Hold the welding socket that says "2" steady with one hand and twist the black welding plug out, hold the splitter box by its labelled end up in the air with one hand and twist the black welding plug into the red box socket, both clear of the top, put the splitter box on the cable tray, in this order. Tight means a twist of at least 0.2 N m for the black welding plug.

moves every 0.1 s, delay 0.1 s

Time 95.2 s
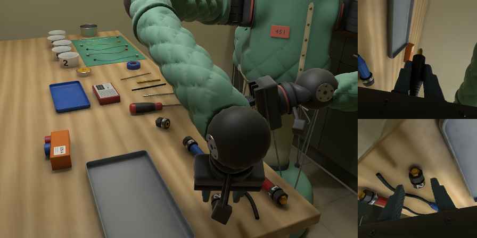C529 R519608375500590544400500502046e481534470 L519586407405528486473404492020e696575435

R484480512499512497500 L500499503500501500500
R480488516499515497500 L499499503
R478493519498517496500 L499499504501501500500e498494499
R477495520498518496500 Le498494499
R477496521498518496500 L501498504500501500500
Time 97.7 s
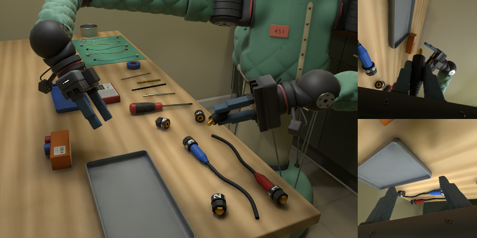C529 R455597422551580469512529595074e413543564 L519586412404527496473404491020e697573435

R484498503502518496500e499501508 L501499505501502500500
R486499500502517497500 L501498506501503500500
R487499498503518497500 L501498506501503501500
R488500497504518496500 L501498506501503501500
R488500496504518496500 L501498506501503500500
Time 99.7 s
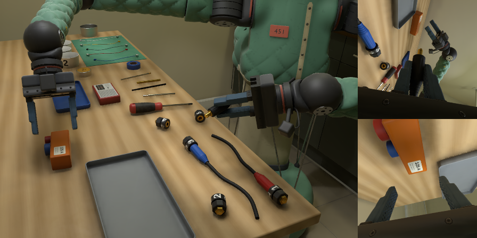C529 R429600417517582445596500529074e412547575 L520586421405525517473404491020e695591437

R502510498
R504520495
R505525494500500501500
R505525494
R504522496 L502498501
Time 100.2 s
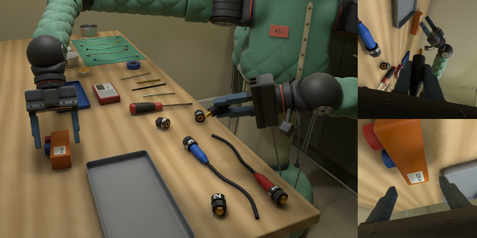C529 R430610415516582445596500529074e412548572 L520586421405525517473404490020e695591437

R503518497500500500500
R502513497
R502510498
R501504499 L501498501
hold
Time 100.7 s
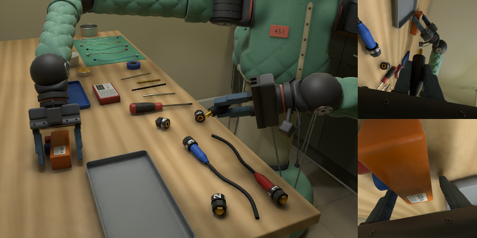C529 R431619413516582445596500529074e412549568 L520586421405525517473404491020e695591437

hold
R502498501500500500460 L501498501
R502498501500500500460
R501498501500500501460
R501498501500500501460
R501497501500500500460
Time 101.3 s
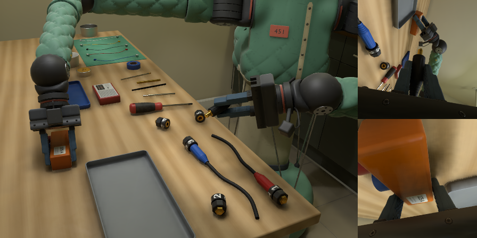C529 R431619412516582445596501529044e412549567 L520586421405525517473404491020e695591437

R501497501500500500490
R501497501500500500490
R501497501500500500490
Re502495490
hold
hold
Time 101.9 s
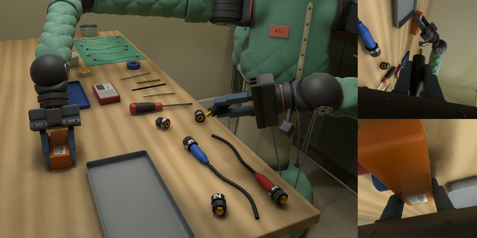C529 R431619412516582445596501529044e412548567 L520586421405525517473404491020e695591437

R501498502
hold
hold
hold
R502481501
R502466501500499500500
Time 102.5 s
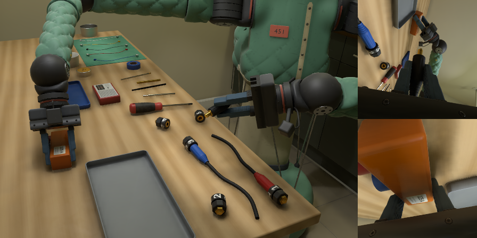C529 R431619413516582445596501529044e412548567 L520586421405525517473404491020e695591437

R505462503500496500500 L501497502501502500500
R509469506500493501500 L500496502501503500500
R513478508499489502500 L498497502502505501500
R516484510498486502500 L498496503503506501500
R519489512498483502500 L498496503503507501500
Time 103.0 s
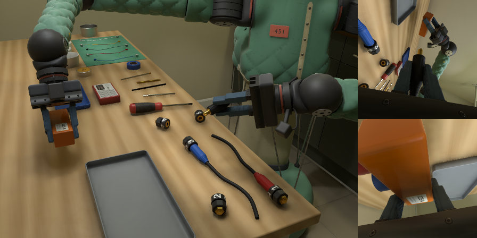C529 R435603415522581446591503541044e412547570 L519585421406524523473404490020e693594437

R520491513499482502500 L498495504502507501500
R521491514499481503500e501497494 L497495505503507501500
R521492514498481503500 L498494503503508500500
R521492514498482503500 L498494503503508500500
R520493514498482503500 L497495504503508501500
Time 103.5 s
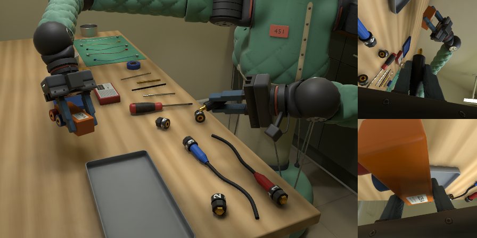C529 R445600422535581453572509569044e412548573 L518583422410522537472405488020e686600438

R521493514498481503500 L498494504503508501500
R521492514499481503500 L498494504503508501500
R521492515499481503500 L498494503503507501500
R520493515498481503500 L498495503503507501500
R520492515498481503500 L498495504503508501500
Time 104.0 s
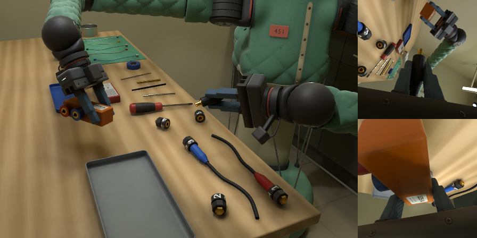C529 R456597429545582465543515589044e412548574 L516581424416518551472405487020e678603438

R520492514498481503500e502494488 L498494504503508501500
R520492514498481503500 L498494503503508501500
R519492514499481503500 L498494503503508501500
R519493515499481503500 L498494504504508500500
R520493515498481503500 L498494504503508500500
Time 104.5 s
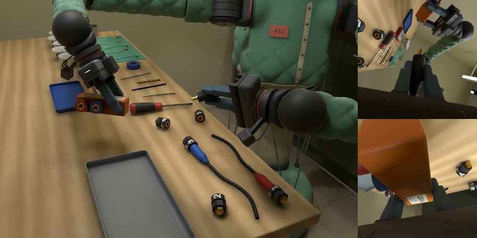C529 R466594436551583479508519598044e412547572 L514579425424513564471405485020e669605438

R519493515498482503500 L499494503503508501500
R518492514498482503500 L499494503503507501500
R519493515498481503500e503493485 L498495503503507501500
R519493515498481503500e503492486 L498494503503508501500
R519492515498481503500 L498494503503508500500
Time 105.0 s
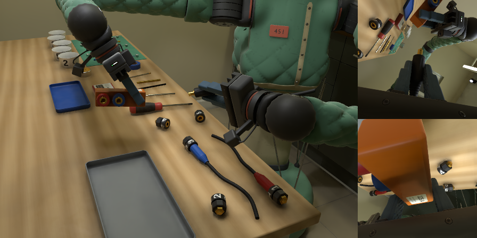C529 R476592443552585494473523594044e412545569 L512577427434508575470406484020e661605438

R519492515498481503500 L499494503503508500500
R518493514498482503500 L499494503503508501500
R517493514498482503500 L499494503503508501500
R518492514498481503500 L498495503503507501500
R518492514498481503500 L498494503503507501500
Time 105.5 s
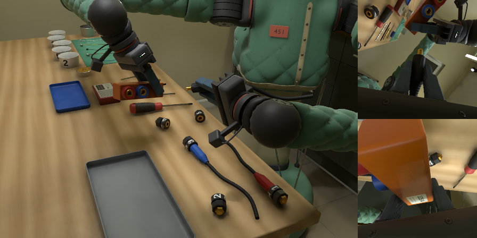C529 R485590450547588507445524580044e413543565 L511575427445504583469407483020e651604438

R518493514498481503500e504491485 L498494503503508501500
R517494514498482503500 L498494503503508500500
R515493512498484503500 L497495504502507500500
R513494510498486502500 L495496505502506501500
R510495508499490502500 L491498506502504501500
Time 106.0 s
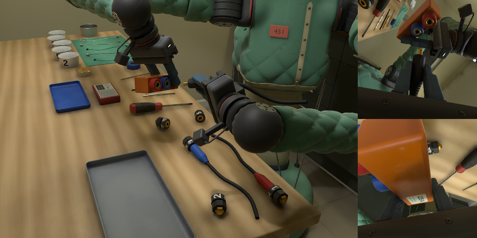C529 R494587457538591519419523554044e415540559 L509573429458498591467407483020e642602439

R507496505499493501500 L488500508501503500500
R504496503 L487501509
L486502510
L492501507
L498499503
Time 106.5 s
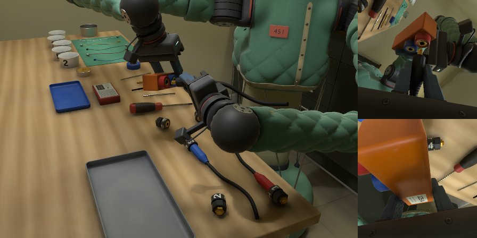C529 R496586459535591521414522546044e415539558 L502574433461497592467407483020e633602441

hold
hold
hold
L497499502
L495499503500499501500
L495499504
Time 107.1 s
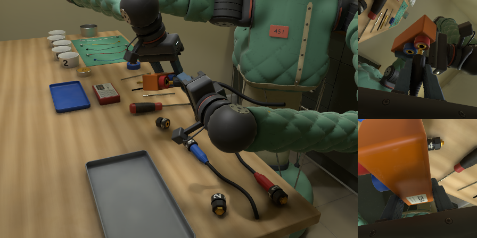C529 R496586459535591521414522546044e415539558 L501574433461497592467407482020e632602441

L497499504
L497499504
L496499504
R502498501499499501500 L494500505
L493500506
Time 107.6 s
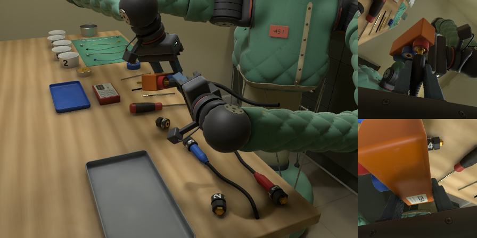C529 R496586459535591521415522548044e415539558 L499575434460496592468407482020e631602442

R503497500 L494500506
L496499506500500500500
hold
hold
L501498506
L503497506
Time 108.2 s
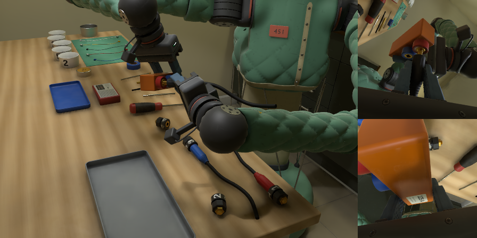C529 R495587459536591520416522550044e415539559 L498575434461496592468407482020e629602442

L503497505
hold
hold
hold
L502497504
